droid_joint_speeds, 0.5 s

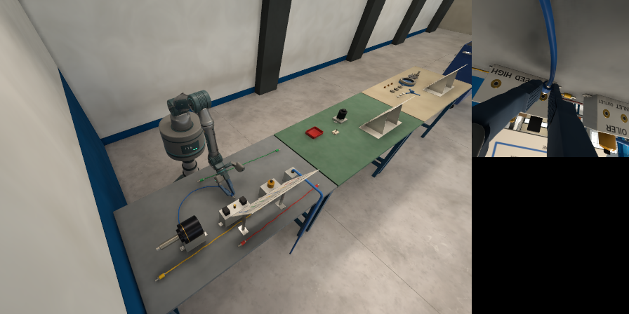R joints -7 53 113 0 -37 0, 698 77 56, 77 9 -63, -12 99 0, 15. Torso joints 281. Base. Camera 1373 -310 1196, -60 36 -72, 50 87 2

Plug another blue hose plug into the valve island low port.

[-0.02, 0.04, -0.20, 0.03, 0.17, -0.01, 1.00, 0.000, 0.000, 0.000, 0.000]
